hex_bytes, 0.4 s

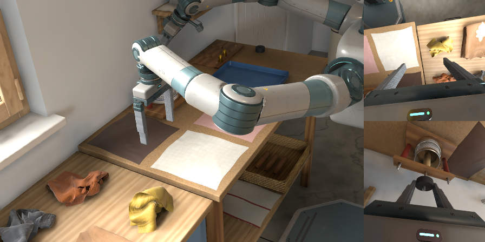R -151 753 1699, -54 82 20, -35 0 -94, 57. L -130 763 1157, 0 100 0, -53 0 -85, 128. Base. Camera 990, -4 54 84, 100 7 0

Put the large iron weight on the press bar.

84B7FE86E800800800A25800800800800800800000800800800
